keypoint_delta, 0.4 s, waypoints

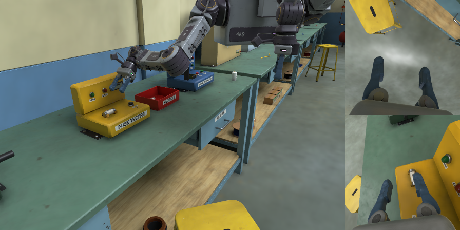R -236 297 938, -43 65 -63, -83 0 56, 42. L 344 199 766, -3 100 1, 34 0 94, 72. Base. Camera 1342, -1 41 91, 100 2 0

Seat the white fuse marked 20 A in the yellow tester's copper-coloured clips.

done
